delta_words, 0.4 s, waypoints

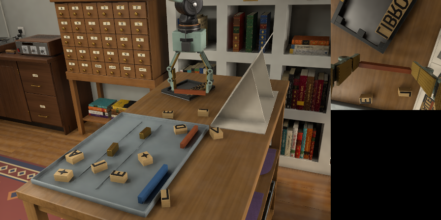R 79 462 1255, 0 100 0, 94 0 -34, 135. Camera 533, -2 41 91, 100 6 0

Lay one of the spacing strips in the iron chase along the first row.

R right 7 up 4 away 76 ccw 33 close 4
